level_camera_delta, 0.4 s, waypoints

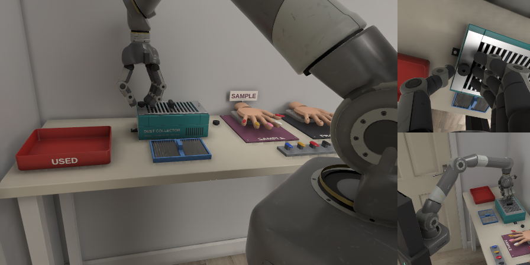R -172 237 859, 0 100 -1, 88 0 47, 33, tips 0 -30 176, 30 27 178, 0 27 178, -30 27 178. Base. Camera 347, 2 37 93, 100 -6 0

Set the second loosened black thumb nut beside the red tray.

R500500500501598500499t500500500i500499499m500501500r500500500 B500500500
